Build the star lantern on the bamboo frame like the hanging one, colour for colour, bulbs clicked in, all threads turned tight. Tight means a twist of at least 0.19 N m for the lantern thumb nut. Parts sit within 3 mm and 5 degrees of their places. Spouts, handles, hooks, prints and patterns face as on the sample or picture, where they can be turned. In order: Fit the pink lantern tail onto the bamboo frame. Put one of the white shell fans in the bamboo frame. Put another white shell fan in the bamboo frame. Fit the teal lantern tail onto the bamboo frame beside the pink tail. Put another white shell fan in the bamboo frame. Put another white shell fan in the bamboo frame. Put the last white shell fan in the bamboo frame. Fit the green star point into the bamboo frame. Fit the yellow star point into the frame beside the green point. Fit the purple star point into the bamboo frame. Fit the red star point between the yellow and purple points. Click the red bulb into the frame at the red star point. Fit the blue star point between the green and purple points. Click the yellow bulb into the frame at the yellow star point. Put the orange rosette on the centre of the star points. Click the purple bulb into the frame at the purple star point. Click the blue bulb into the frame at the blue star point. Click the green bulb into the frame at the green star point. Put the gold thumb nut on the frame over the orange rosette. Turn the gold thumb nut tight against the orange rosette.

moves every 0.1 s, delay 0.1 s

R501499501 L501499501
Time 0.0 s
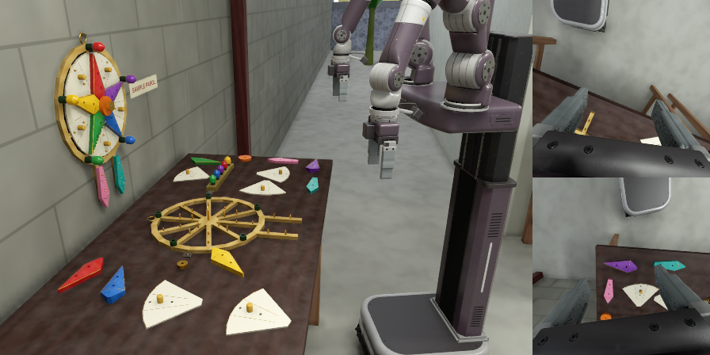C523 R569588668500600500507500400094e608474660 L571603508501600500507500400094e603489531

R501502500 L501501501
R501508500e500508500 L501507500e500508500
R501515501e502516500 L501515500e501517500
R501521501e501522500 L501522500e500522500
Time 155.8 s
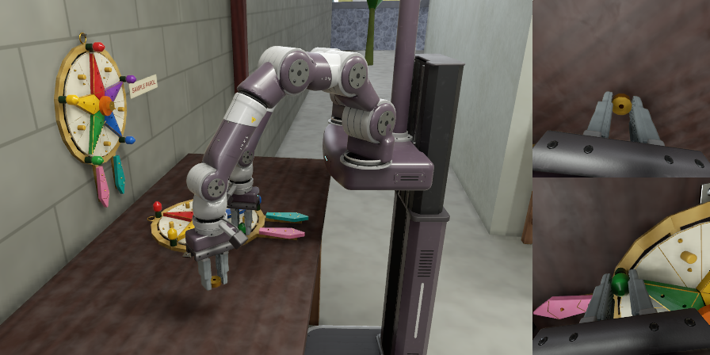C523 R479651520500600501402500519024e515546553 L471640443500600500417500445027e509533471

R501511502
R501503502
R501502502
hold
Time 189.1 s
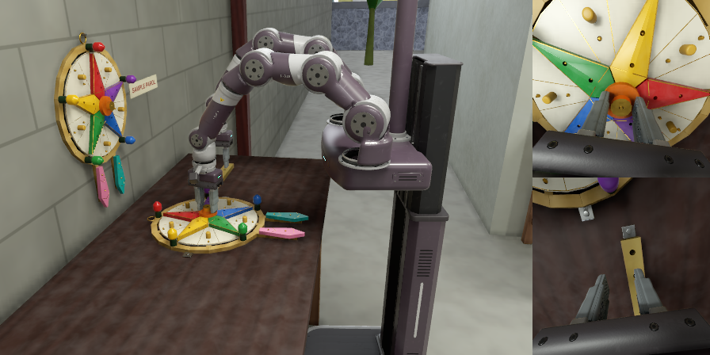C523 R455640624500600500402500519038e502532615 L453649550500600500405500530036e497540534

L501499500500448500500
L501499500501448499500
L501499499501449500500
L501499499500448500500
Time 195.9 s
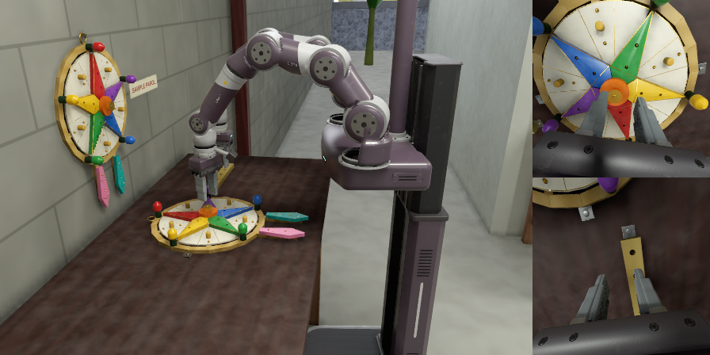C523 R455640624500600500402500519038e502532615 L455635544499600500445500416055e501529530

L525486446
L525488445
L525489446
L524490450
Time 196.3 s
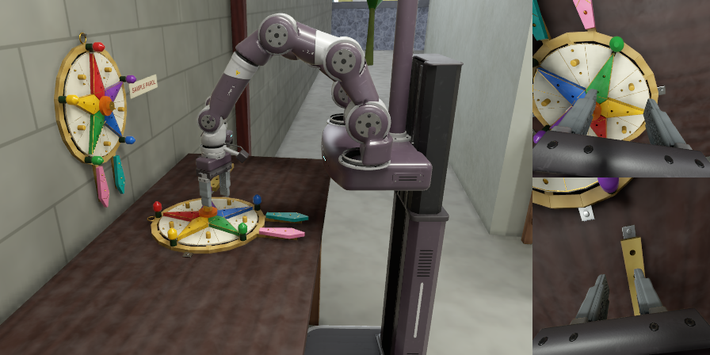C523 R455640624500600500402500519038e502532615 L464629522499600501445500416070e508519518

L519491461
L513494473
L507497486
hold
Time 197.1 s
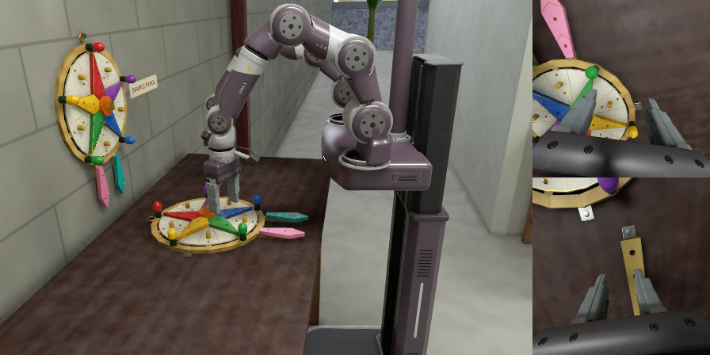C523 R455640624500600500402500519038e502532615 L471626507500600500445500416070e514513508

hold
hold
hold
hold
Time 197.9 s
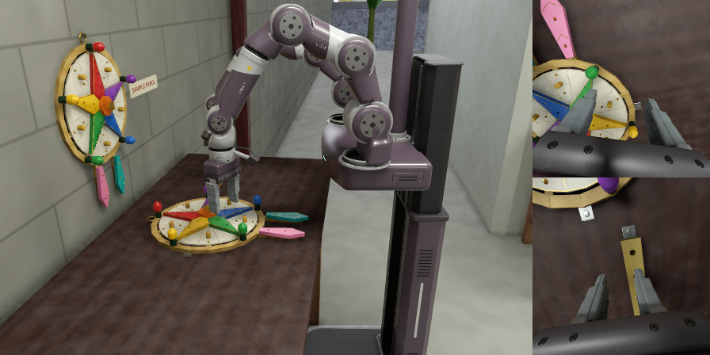C523 R455640624500600500402500519038e502532615 L471626507500600500445500416070e514513508

done
